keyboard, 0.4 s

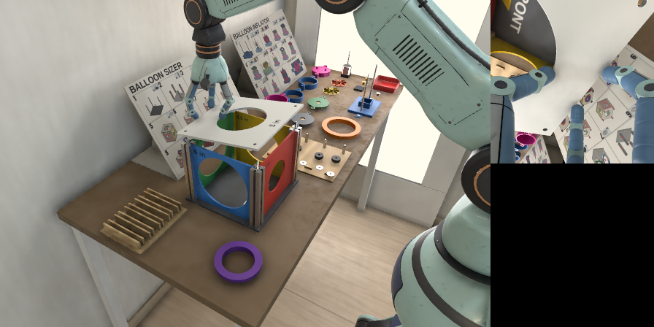R -88 459 835, -1 100 0, -85 -1 52, 61, tips 0 -30 147, 33 28 148, -32 27 148. Base. Camera 690, 0 60 80, 100 0 0

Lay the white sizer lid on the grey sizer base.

> d1 s1 i1 j2 x15
